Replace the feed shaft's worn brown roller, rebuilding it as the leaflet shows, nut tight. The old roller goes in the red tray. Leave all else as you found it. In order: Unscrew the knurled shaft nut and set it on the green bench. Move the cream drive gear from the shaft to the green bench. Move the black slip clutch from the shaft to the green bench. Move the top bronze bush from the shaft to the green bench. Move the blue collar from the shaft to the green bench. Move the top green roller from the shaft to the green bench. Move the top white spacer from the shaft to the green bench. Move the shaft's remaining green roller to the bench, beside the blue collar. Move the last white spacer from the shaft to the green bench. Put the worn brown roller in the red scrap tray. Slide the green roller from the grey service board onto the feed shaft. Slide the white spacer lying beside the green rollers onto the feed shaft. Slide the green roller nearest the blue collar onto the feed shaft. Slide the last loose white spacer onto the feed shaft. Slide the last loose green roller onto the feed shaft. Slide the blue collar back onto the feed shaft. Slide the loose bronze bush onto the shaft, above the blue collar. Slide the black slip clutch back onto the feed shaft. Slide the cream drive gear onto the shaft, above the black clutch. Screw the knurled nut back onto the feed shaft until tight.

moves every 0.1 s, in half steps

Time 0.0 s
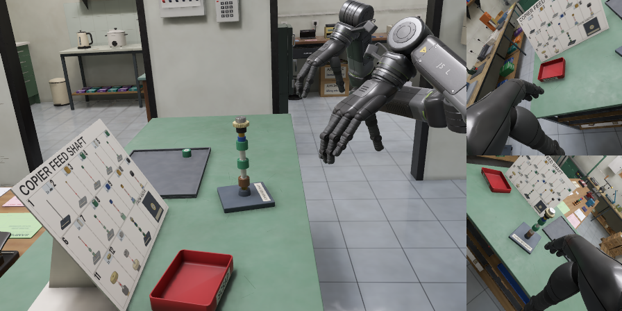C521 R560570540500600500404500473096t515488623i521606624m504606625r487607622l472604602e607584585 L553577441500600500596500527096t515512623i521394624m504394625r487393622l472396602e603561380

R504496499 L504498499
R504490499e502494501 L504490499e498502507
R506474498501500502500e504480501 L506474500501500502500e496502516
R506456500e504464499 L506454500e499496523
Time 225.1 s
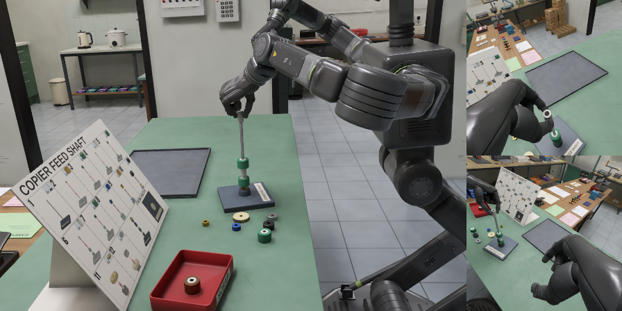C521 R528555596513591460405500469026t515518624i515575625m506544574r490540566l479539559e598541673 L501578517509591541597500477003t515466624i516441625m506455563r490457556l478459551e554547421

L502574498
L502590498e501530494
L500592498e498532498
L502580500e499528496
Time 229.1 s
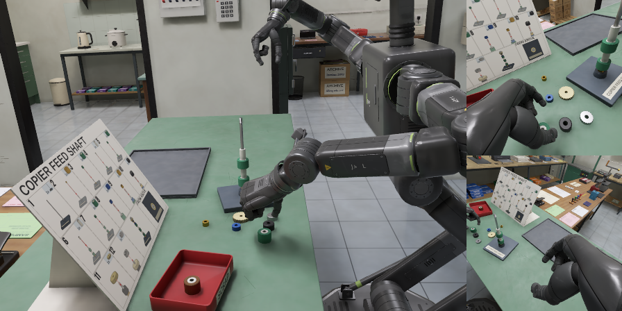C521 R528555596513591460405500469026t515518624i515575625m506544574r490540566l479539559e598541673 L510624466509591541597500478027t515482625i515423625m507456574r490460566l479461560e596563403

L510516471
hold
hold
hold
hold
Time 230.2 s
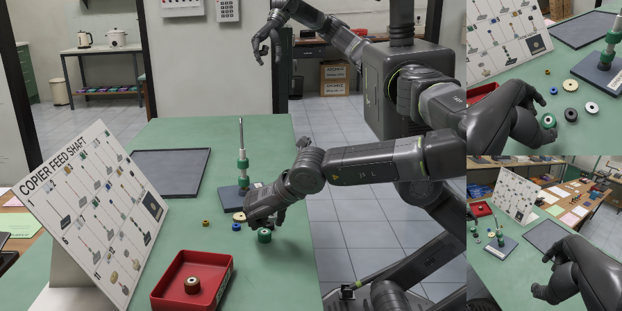C521 R528555596513591460405500469026t515518624i515575625m506544574r490540566l479539559e598541673 L511626463509591541597500477027t515482625i515423625m507456574r490460566l479461560e598563403

L498504500
L498512500
L496526501
L496536501
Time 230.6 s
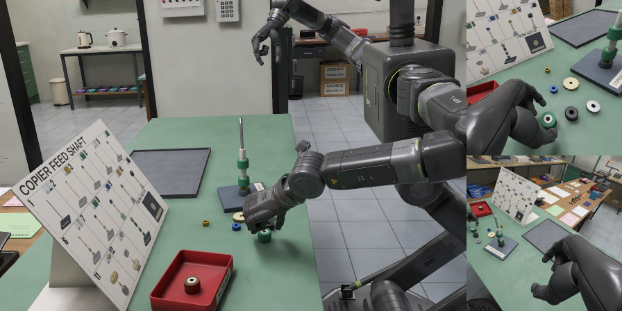C521 R528555596513591460405500469026t515518624i515575625m506544574r490540566l479539559e598541673 L511628463509591541597500477027t515482625i515423625m507456574r490460566l479461560e597563403

L498538502
L498530500
L500516500
hold
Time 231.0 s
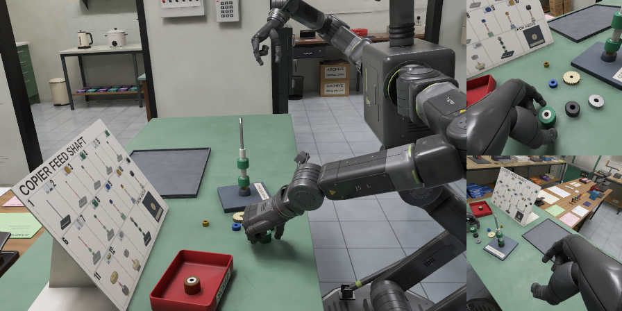C521 R528555596513591460405500469026t515518624i515575625m506544574r490540566l479539559e598541673 L511635463509591541597500477027t515482625i515423625m507456574r490460566l479461560e594564403

hold
Lt500495500i500502500
Lt500493500i500508500
Lt500493500i500512500
Lt500494500i500505500
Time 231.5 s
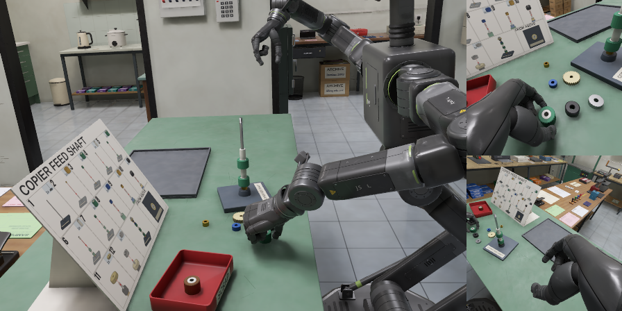C521 R528555596513591460405500469026t515518624i515575625m506544574r490540566l479539559e598541673 L511634463509591541597500477018t515476625i515430625m507456574r490460566l479461560e594564403

Lt500495500i500505500
Lt500495499i500504499m500500499
Lt501491497i501510497m500500497r500500497l500500498
Lt501486496i502515496
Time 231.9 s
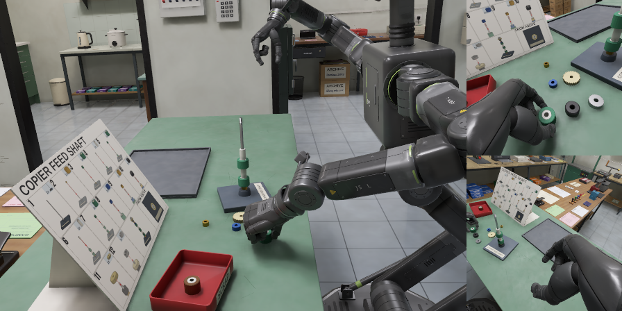C521 R528555596513591460405500469026t515518624i515575625m506544574r490540566l479539559e598541673 L511634463509591541597500477015t515475625i515432625m507456573r490460565l479461559e594564403

Li502513496m500500497r500500497l501500497
Lt501486496i502514496m500500497r500500497l501499497
Lm500500497r500500497
Lm500500497r500500497l500500498
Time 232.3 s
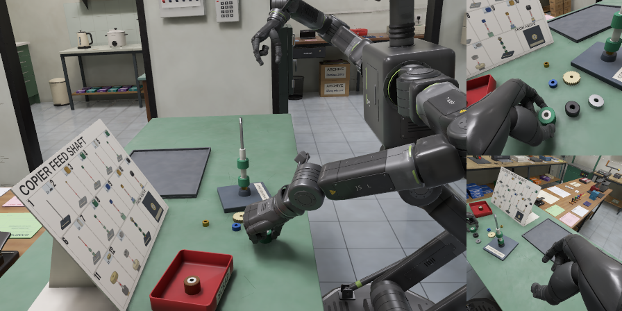C521 R528555596513591460405500469026t515518624i515575625m506544574r490540566l479539559e598541673 L511634463509591541597500477014t515474624i515433625m507456569r490460561l479460555e594564403

Lm500500497r500500497l500500498
hold
L500490502m500500497r500499497l500499498
L500474500
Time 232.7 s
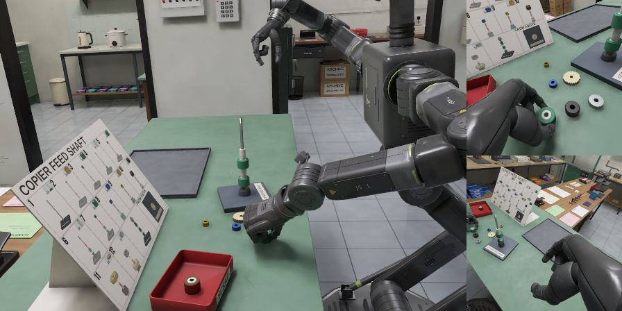C521 R528555596513591460405500469026t515518624i515575625m506544574r490540566l479539559e598541673 L511634463509591541597500477014t515474624i515433625m507456566r491460558l479460553e594564403

L499444504
L499412508m500499498r499499499l500499499
L496392522e513500498
L493384539e494500501
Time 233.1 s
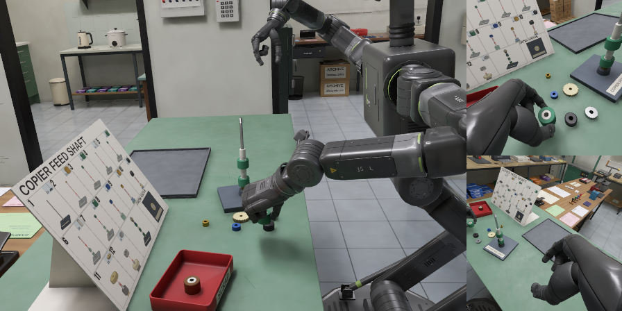C521 R528555596513591460405500469026t515518624i515575625m506544574r490540566l479539559e598542673 L510620464509591541597501478015t515474624i515433625m507455563r490458557l478459552e598563403

L489390559t502486497r500498499l500499499
L486396573
L487402579
L485402581e428480513
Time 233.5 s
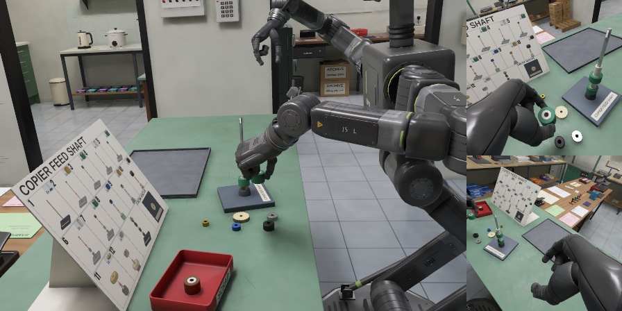C521 R528555596513591460405500469026t515518624i515575625m506544574r490540566l479539559e598542673 L508602475509591541597500478015t515474624i515433625m507455563r490457556l478458551e590562404

Re502498500 L487404579e425470518
L485404579e423464522
L486410583e419460531
L484418593e411454540
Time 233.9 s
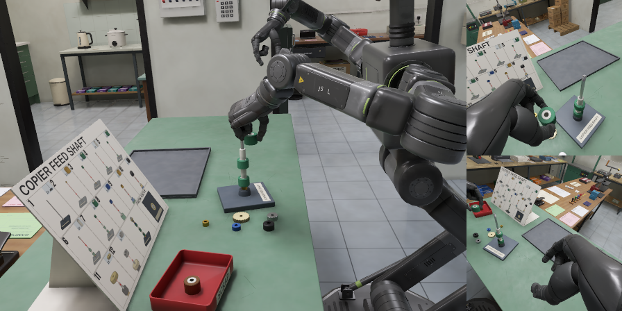C521 R528555596513591460405500469026t515518624i515575625m506544574r490540566l479539559e598541673 L506583490509591541597500478015t515474624i515433625m507455563r490457556l478458551e575556408

L483436603e409450548
L481458610
L483480599
L488494575
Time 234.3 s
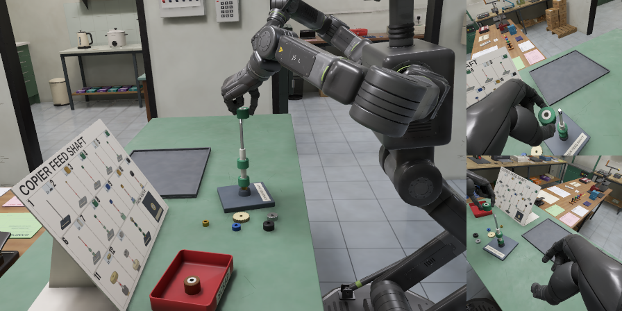C521 R528555596513591460405500469026t515518624i515575625m506544574r490540566l479539559e598542673 L502573510510591541597500477015t515474624i515433625m507455563r490457556l478458551e558547418

L493500546
hold
hold
L500498498
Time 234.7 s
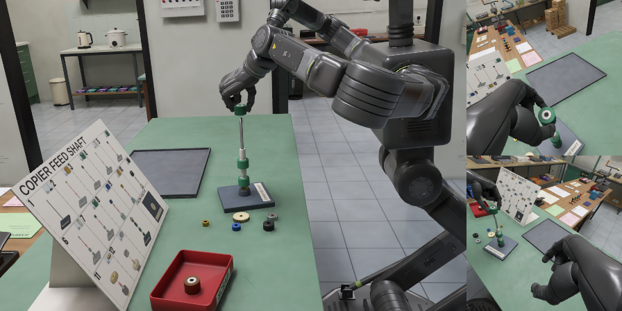C521 R527555596513591460405500469026t515518624i515575625m506544574r490540566l479539559e598542673 L501573518510591541597500477015t515474624i515433625m507455563r490457556l478458551e553546422

hold
hold
L502500498
L503504496
L503508496
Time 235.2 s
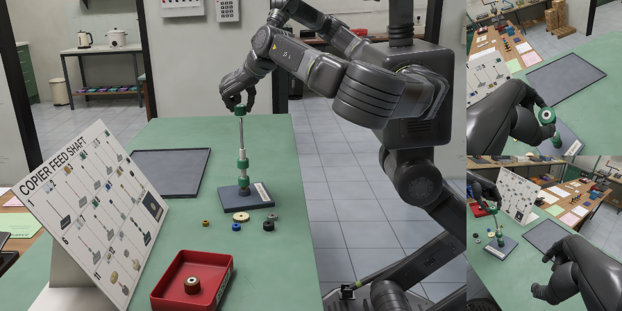C521 R527555596513591460405500469026t515518624i515575625m506544574r490540566l479539559e598542673 L501573518509591541597500477015t515474624i515433625m507455563r490457556l478458551e553546421

L500510498
L500512500
L500512500
hold
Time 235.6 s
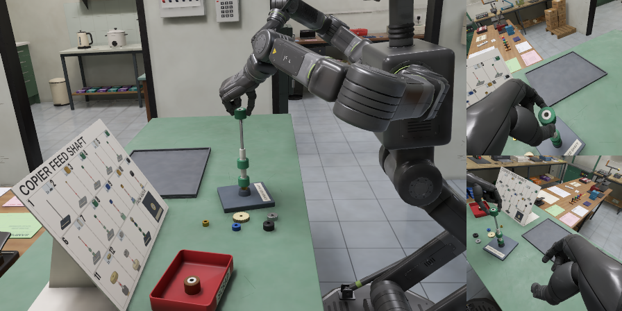C521 R527555596513591460405500469026t515518624i515575625m506544574r490540566l479539559e598542673 L501575518509591541597500477015t515474624i515433625m507455563r490457556l478458551e553547421

hold
L502500498
hold
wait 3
L502498498
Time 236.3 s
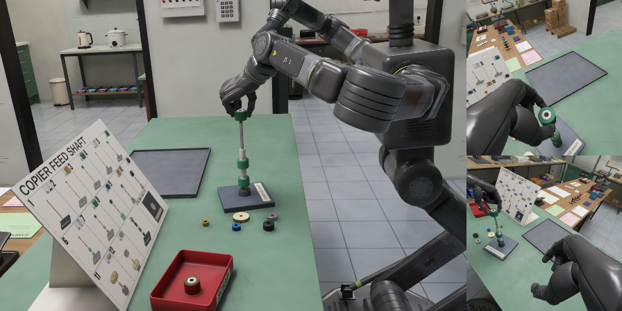C521 R527555596513591460405500469026t515518624i515575625m506544574r490540566l479539559e598542673 L501576517509591541597500477015t515474624i515433625m507455563r490457556l478458551e553547421

hold
hold
hold
L502512498
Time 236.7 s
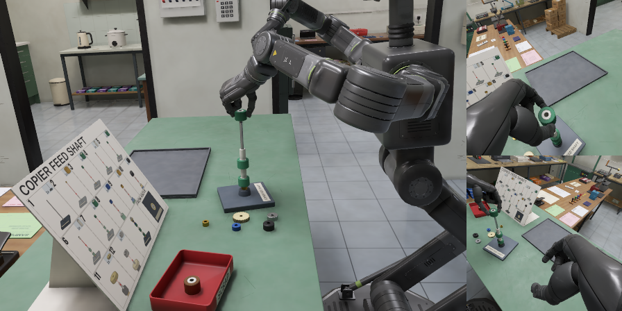C521 R527555596513591460405500469026t515518624i515575625m506544574r490540566l479539559e598542673 L501576517509591541597500477015t515474624i515433625m507455563r490457556l478458551e554547421

L502530498
L502560498e503516494
L500578498
L500582498
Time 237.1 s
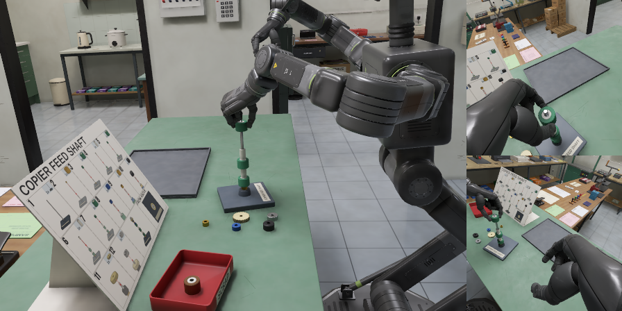C521 R528555596513591460405500469026t515518624i515575625m506544574r490540566l479539559e598541673 L501586517509591541597500477015t516474624i515433625m507455563r490457556l478458551e554550420

L502568498
L502546500
L502528500t499489498i501510498
L502512498t500496499i501504499
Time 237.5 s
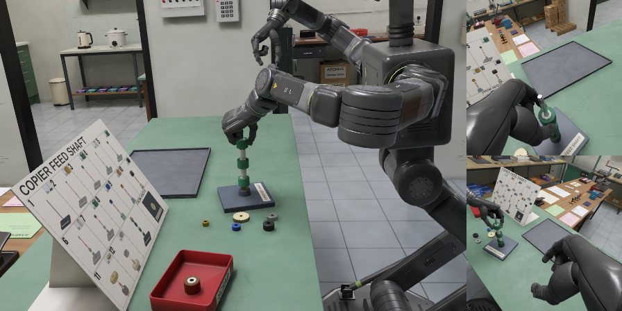C521 R527555596513591460405500469026t515518624i515575625m506544574r490540566l479539559e598541673 L501596517509591541597500477015t515474624i515433625m507455563r490457556l478458551e554554420

L502504498t501500500i500499500
Lt501502500i500499500
Lt500502500i500499500
Lt500503500i500498500
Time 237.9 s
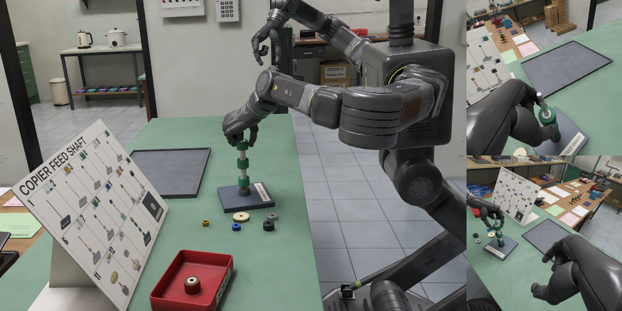C521 R528555596513591460405500469026t515518624i515575625m506544574r490540566l479539559e598541673 L501597517509591541597500477018t516476624i515430625m507455563r490457556l478458551e554555419

Lt500506500i500495500m500500502r500501501l500501501
L500498500i500494500m500501506r500501502
Li500496500r500502506l501502505
Lt499501500m499500506r500501504l501501503
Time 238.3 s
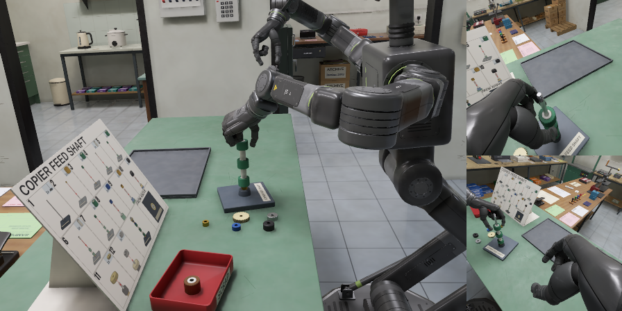C521 R528555596513591460405500469026t515518624i515575625m506544574r490540566l479539559e598541673 L501597517509591541597500477026t516481624i515425625m507456568r490458558l478459553e554555420

Lm499500506r500501506l501501506
Lr500501505
Ll500501504
hold
Lr500500501
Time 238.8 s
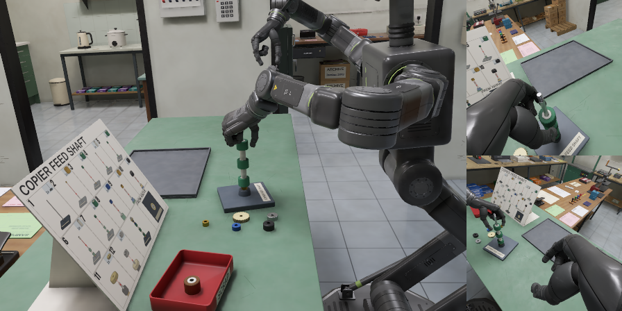C521 R528555596513591460405500469026t515518624i515575625m506544574r490540566l479539559e598541673 L501597517509591541597500477026t515482624i515425625m506456574r490460566l478461559e554555420

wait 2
L500498492m500500501
L497496481
L493496462
L488498443t500497500i500502500
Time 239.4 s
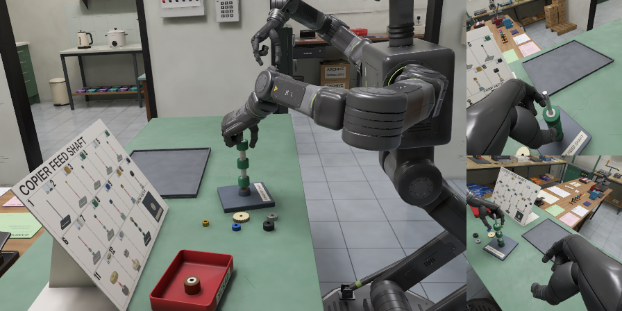C521 R527555596513591460405500469026t515518624i515575625m506544574r490540566l479539559e598541673 L500596514509591541597500477026t515482624i515425625m506456574r490460566l478461559e556555418

L483508417496500501500t500498500
L482522401489500502500t500493499i500506499m500500498r500500499l501500499
L485542397481500504500t500498500i500503500m501500500r500500501l501500500
L488558404477500506500t500495499i500504499r500500499
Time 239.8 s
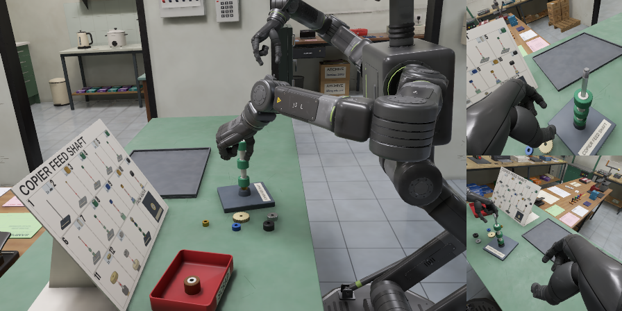C521 R528555596513591460405500469026t515518624i515575625m506544574r490540566l479539559e598541673 L497601497508593536597500477019t515477624i515429625m506457573r490460566l479461559e566558412

L489570410475500505500t500501501i500500501m500500501r500500501l500500501e534510484
L489574417475500505500t500498500i500502500r500500499
L495584432479500504500t501492499i501508499m500500497r500500498l500499498
L501594451485500503500t500502500i500499500m500500501r499500500l500499500
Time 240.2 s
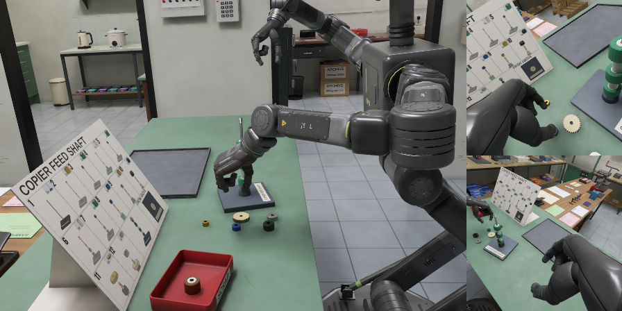C521 R528555596513591460405500469026t515518624i515575625m506544574r490540566l479539559e598541673 L495616480505598520597500477015t515474624i516432625m506457573r490460565l479461559e572561409

L503580474m500500501r500500501l500500501
L504556491i499495501l500501501
L504528499t500502500
hold
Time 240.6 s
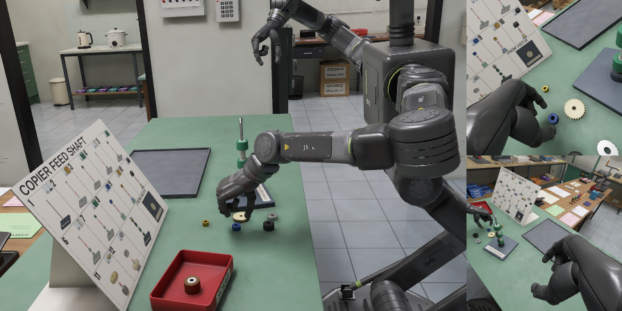C521 R528555596513591460405500469026t515518624i515575625m506544574r490540566l479539559e598541673 L495628476504598517597500477020t515478624i515429625m506457574r490460566l479461560e572564409

hold
hold
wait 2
L498498502
hold
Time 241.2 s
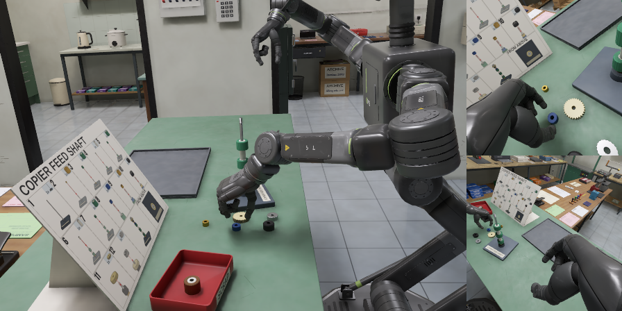C521 R528555596513591460405500469026t515518624i515575625m506544574r490540566l479539559e598541673 L495628477504598517597500477020t515478624i515428626m506457574r490460566l479461560e572564409

hold
hold
L498508500
L496516501
L496528501
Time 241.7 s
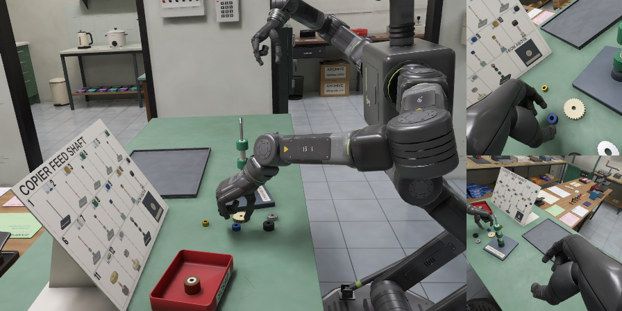C521 R528555596513591460405500469026t515518624i515575625m506544574r490540566l479539559e598541673 L495630477504598517597500477020t515478624i515428626m506457574r490460566l479461560e572564409

L497530504
L500528502
L500518500
L500510500
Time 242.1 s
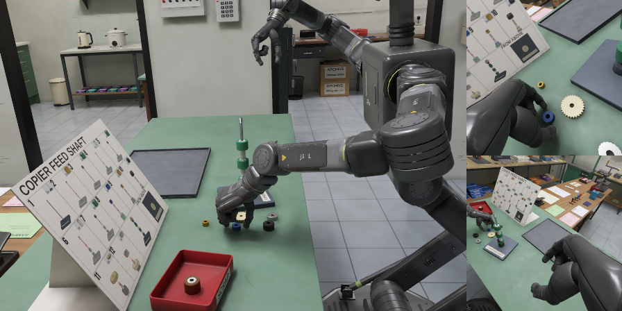C521 R528555596513591460405500469026t515518624i515575625m506544574r490540566l479539559e598541673 L494635477504598517597500477020t515478624i515428626m506457574r490460566l479461560e570565410

hold
hold
Lt500497500i500503500
Lt500492500i500509500
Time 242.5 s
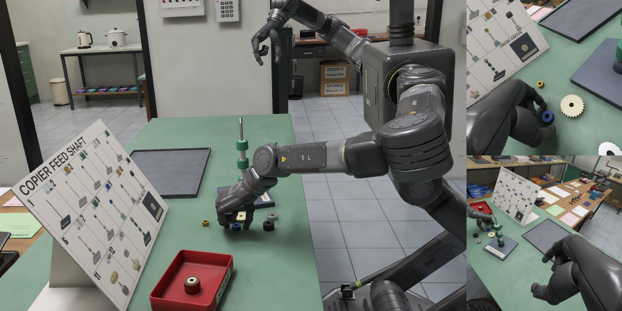C521 R528555596513591460405500469026t515518624i515575625m506544574r490540566l479539559e598541673 L494636477504598517597500477019t515477624i515429626m506457574r490460566l479461560e570566410

Lt500496500i500505500
Lt500494499i500506498m500500499r500500499l500500499
Lt500499500i500503500m499500500r499500500l501500500
Lt500497500i500504500r500500501
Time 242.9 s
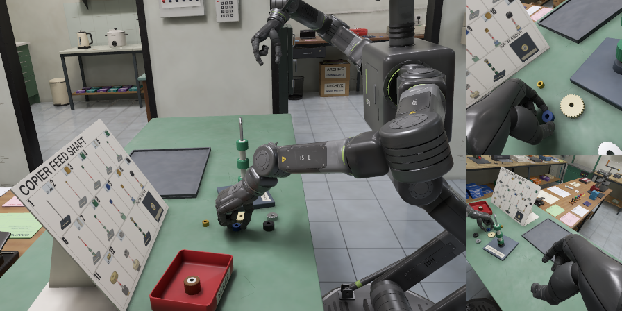C521 R528555596513591460405500469026t515518624i515575625m506544574r490540566l479539559e598541673 L494636477504598517597500477009t515471624i515436625m506457574r490460566l479461559e570566410

Lm500500501r500500501l500500501
Lt500499500i500501500
Lt501496499i501505499m500500499r500500499l500500499
Lt501491498i502511497m500500497r500500497l501500497
Lt501487496i502515495
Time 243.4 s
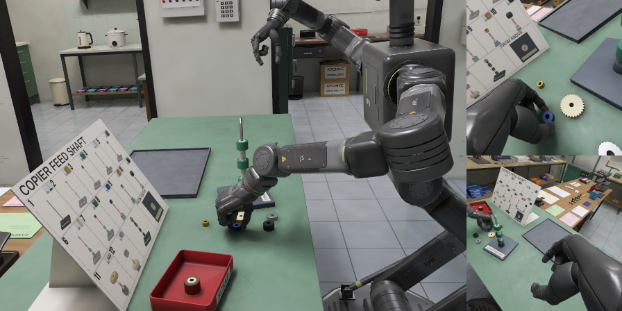C521 R528555596513591460405500469026t515518624i515575625m506544574r490540566l479539559e598541673 L494635477504598517597500477008t515470624i516438626m506457574r490460566l479461559e570566410

Lt501487496i502513495m500500497r500500497l501499497
Lt501485496i502513496m500500497r500500497l501500497
Li502513496m500500497r500500497l501500498
Lm500500497r500500497l500500498
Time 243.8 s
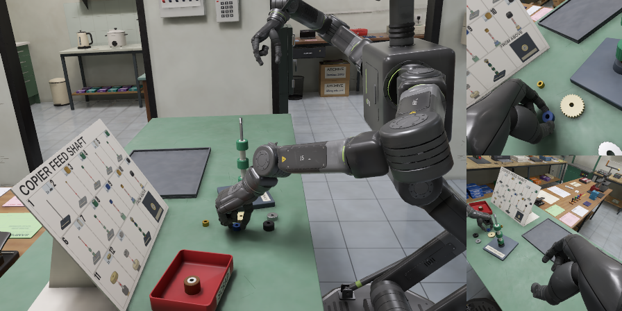C521 R528555596513591460405500469026t515518624i515575625m506544574r490540566l479539559e598541673 L494636477504598517597500477006t515469624i516439625m506456569r490460561l480461555e570566410

Li502514495m500500497r500500497l500500498
L500492500
L500476500m500500497r500499498l500499498
L502450500
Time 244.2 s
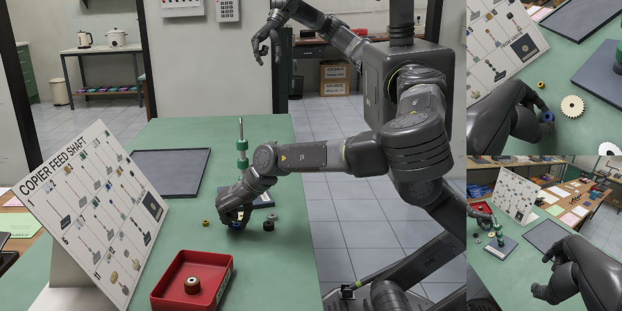C521 R528555596513591460405500469026t515518624i515575625m506544574r490540566l479539559e598541673 L494634477504598517597500477006t515469624i516439625m506456566r490460558l479461553e570565410

L502420502m500500497r500499498
L502400509e507472497
L503390519m500499498r499499499l500499499
L506390532
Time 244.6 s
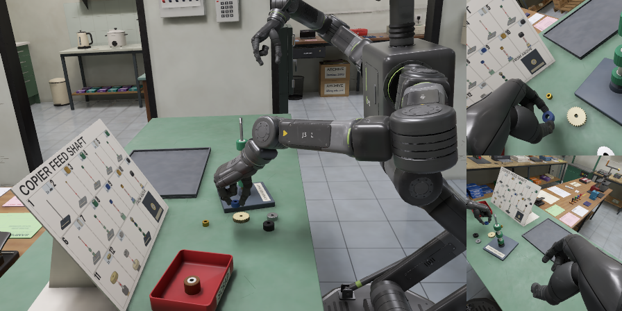C521 R528555596513591460405500469026t515518624i515575625m506544574r490540566l479539559e598541673 L495617478504598517597500477006t515469624i516439625m506456563r490459557l479460552e572561409

L508392542
L509394551r500498499l500499500
L508396552
Re502500500 L508398554e461458523
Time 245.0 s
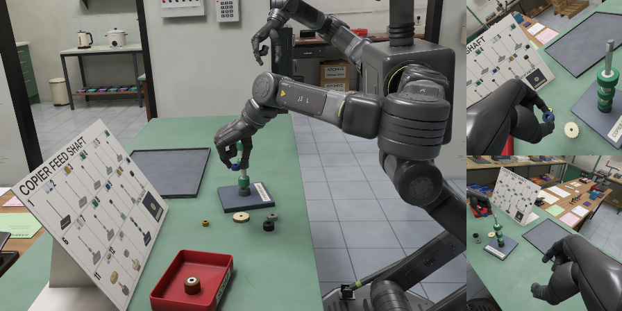C521 R528555596513591460405500469026t515518624i515575625m506544574r490540566l479539559e598541673 L496599486504598517597500477007t515469624i516439625m506455563r490457556l478458551e567556411

L510400555
L511406561
L512414574
L514434586
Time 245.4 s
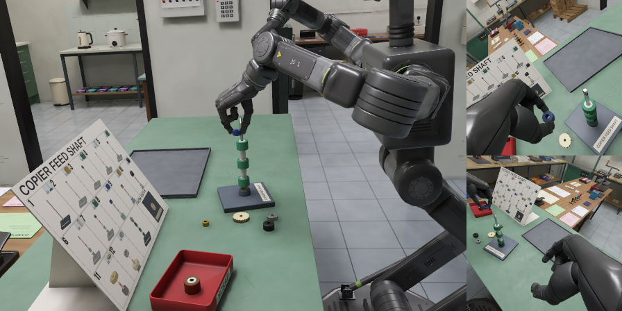C521 R528555596513591460405500469026t515518624i515575625m506544574r490540566l479539559e598541673 L498579499504598517597500477007t515469624i516439625m506455563r490457556l478458551e559547417

L516458597e442452558
L514480588
L512496567
L507500538
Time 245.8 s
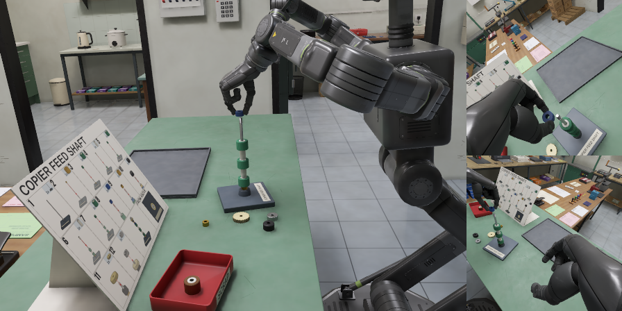C521 R527555597513591460405500469026t515518624i515575625m506544574r490540566l479539559e598541673 L500573516504598517597500477007t515469624i516439625m506455563r490457556l478458551e549540428

hold
hold
hold
hold
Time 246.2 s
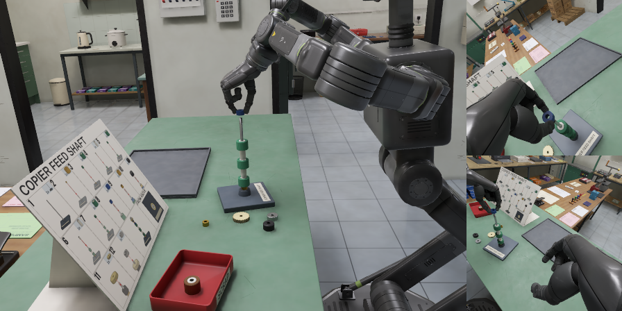C521 R527555596513591460405500469026t515518624i515575625m506544574r490540566l479539559e598541673 L501574518504598517597500477007t515469624i516439625m506455563r490457556l478458551e547539429

hold
hold
hold
L502500498
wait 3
L500500498
L500502500
L500506500
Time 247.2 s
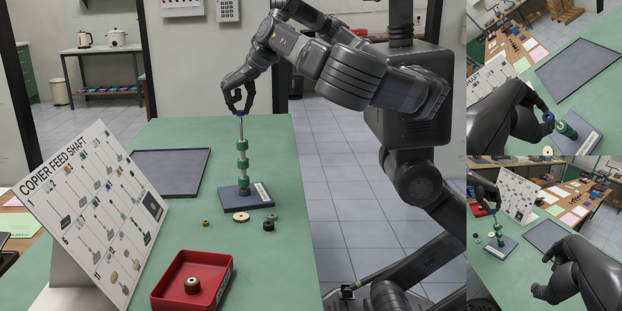C521 R527555596513591460405500469026t515518624i515575625m506544574r490540566l479539559e598541673 L501574518504598517597500477007t515469624i516439625m506455563r490457556l478458551e548540429

L502510500
L502514498
L502514498
hold
